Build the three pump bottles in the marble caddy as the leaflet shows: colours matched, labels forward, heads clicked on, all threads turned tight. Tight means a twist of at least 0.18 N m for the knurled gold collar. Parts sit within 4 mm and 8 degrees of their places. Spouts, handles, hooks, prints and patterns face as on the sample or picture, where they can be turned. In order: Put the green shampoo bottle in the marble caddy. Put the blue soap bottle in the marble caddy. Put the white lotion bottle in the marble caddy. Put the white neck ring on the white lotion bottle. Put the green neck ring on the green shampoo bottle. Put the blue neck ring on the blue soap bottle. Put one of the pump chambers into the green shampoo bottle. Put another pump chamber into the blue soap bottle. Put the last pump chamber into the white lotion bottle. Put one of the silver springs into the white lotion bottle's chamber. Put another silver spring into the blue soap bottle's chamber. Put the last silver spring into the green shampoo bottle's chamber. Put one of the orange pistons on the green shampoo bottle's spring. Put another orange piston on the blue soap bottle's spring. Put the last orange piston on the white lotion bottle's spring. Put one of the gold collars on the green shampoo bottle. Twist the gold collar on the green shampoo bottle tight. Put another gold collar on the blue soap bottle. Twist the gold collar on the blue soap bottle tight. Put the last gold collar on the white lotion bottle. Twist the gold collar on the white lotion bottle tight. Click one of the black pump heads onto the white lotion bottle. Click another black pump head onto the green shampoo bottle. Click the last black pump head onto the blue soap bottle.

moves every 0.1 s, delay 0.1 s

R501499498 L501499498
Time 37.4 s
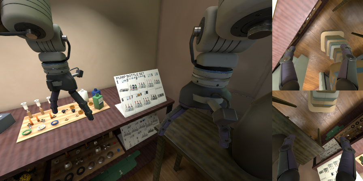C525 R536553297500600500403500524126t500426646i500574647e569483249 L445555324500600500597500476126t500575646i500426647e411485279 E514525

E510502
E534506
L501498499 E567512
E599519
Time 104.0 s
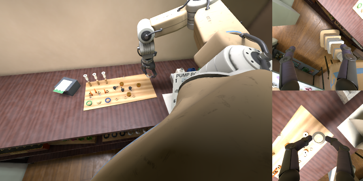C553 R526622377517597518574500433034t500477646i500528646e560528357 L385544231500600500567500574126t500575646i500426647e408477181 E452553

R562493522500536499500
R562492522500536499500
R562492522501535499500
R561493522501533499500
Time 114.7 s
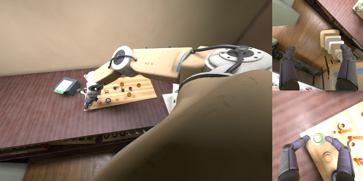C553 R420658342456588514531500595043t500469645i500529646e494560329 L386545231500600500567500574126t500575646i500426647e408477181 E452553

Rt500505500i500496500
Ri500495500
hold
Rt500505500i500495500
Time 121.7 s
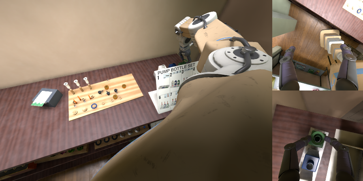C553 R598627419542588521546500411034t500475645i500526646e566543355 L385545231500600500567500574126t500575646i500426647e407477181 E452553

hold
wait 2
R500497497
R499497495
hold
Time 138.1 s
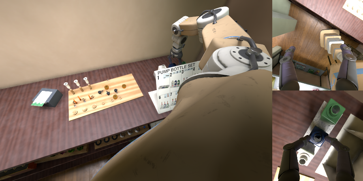C553 R576631414519597518568500426041t500471646i500529647e571539353 L385545231500600500567500574126t500575646i500426647e407477181 E452553

hold
Ri500501500
hold
Ri500501500
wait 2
R499489498
R495479497
R481472494500498500500
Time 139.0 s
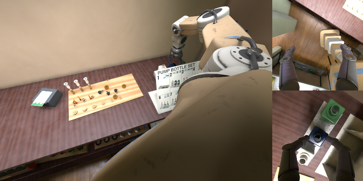C553 R576630414519597518568500426045t500469646i500531647e572538353 L385545231500600500567500574126t500575646i500426647e407477181 E452553

R464471490500495501500
R450477486500490502500
R438484484500485503500
R435491483500480504500
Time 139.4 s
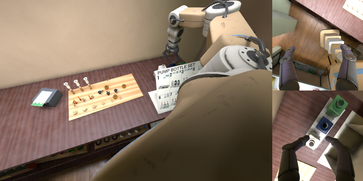C553 R562619411516597520574502432045t500469646i500531647e574533353 L385545231500600500567500574126t500575646i500426647e407477181 E452553

R434496482501477505500e486494504
R433498482502476506500
R433497483503476506500
R434498483504476505500
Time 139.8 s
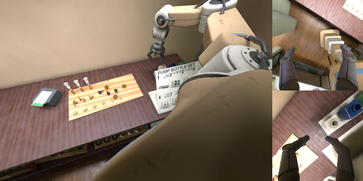C553 R533617404503597525591508459045t500469646i500531647e569531354 L385545231500600500567500574126t500575646i500426647e407477181 E452553

R432498482505475505500
R433498482506476504500
R434498483507477504500
R434498483508477504500e465498503
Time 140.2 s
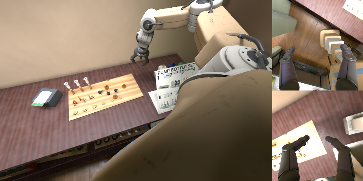C553 R503617398487595530599515495045t500469646i500531647e559531357 L385545232500600500567500574126t500575646i500426647e407477181 E452553

R433497482509476504500
R434497483510477503500
R435498483511478503500
R435498483512478503500
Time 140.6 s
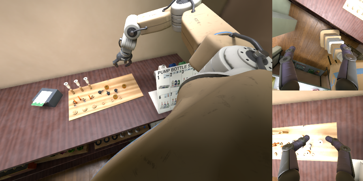C553 R474617391472589535593517531045t500469646i500531647e543531358 L386545231500600500567500574126t500575646i500426647e408477181 E452553

R434498483513478502500
R434498484514479502500
R435500484514481502500
R436503485513483502500
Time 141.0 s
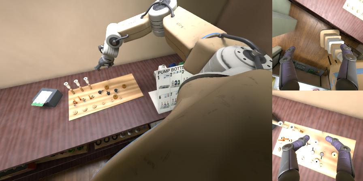C553 R444616384458582539578511562045t500469646i500531647e524533354 L386545231500600500567500574126t500575646i500426647e408477181 E452553

R440507486511487501500
R453513488507492501500
R468518492504496501500
R485517497
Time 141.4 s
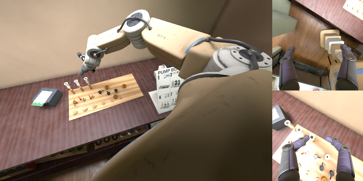C553 R419620379449576541563501577045t500469646i500531647e504540344 L386545231500600500567500574126t500575646i500426647e408477181 E452553

R497513499501500501500
R502506501
R503501501
R502499500
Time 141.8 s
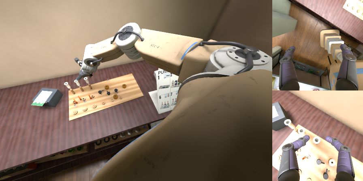C553 R414626378448575542562500578045t500469646i500531647e499546339 L386545231500600500567500574126t500575646i500426647e408477181 E452553

hold
hold
hold
hold
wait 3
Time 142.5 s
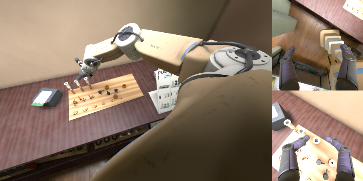C553 R414626378448574542562500578045t500469646i500531647e499546339 L386545231500600500567500574126t500575646i500426647e408477181 E452553

R504499501
hold
hold
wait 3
R501502497t500505500i500495500
